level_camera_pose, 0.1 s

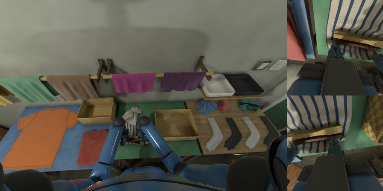R 5 846 246, 1 98 -20, 100 0 5, 2. L -147 846 242, 1 98 -20, 100 0 5, 7. Base. Head -3 52. Camera 1684, 0 78 62, 100 0 0
R501711312501598480600500505002 L463712311501598480600500505007 B500500500 E500500

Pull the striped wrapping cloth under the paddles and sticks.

R501712314501596471600500505002 L463712313501596471600500505006
